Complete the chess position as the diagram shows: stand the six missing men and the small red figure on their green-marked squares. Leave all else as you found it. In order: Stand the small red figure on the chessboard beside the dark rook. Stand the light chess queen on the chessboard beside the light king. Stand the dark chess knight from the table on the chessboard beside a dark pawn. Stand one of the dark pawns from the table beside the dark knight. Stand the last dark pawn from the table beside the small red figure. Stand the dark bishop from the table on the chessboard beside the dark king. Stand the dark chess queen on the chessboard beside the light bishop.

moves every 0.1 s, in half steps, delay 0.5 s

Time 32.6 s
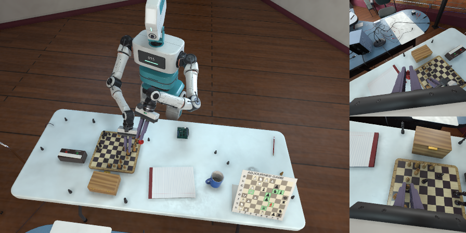C551 R431842452494588453401500513014e402777552 L459768430471580448413500548013e536756489

R498502501
hold
hold
R500504500500500500514
R500504500500500500511
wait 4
R500480500 L489508508500502500500
R499454498 L469526519500506500500
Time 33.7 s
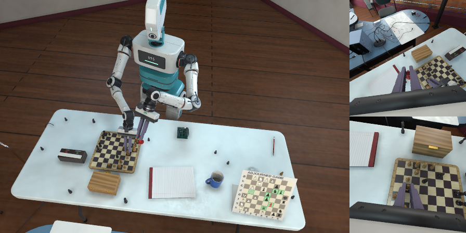C551 R431842453494588452401500513014e402778552 L459768430471580448412500548013e536756489

R489432508 L450542533500508500500
R473422524500500500505 L437554542500510500500
R452436543500502500504 L430558547500514500500
R435466560 L427562549500514500500
R423490568503504500506 L428560548500512500500
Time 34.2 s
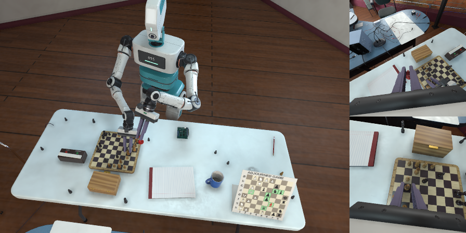C551 R431841453494588452401500513025e402777552 L458769431471580448413500549013e535757489

R421498572 L428560548500514500500
R421498572500502500504 L428560548500514500500
R420500573500504500500 L428560548500512503500
R420500573500504500500 L427560549500512503500
R421500572 L428562548500514500500
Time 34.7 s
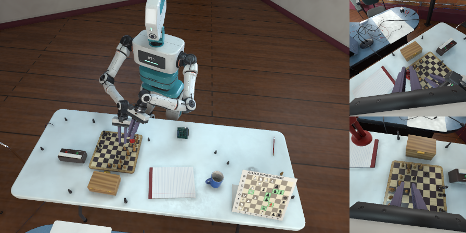C551 R422825461493587452401500513030e387775558 L441783442466580451418500558013e528764492

R421500572500502500504 L428560548500514500500e453526528
R421500572500504500500 L428558548500514500500
R421498572 L430560549500514500500e459510522
R423498571500502500500 L433566547498514501500e464500515
R423500571500502500504 L445572536500510503500
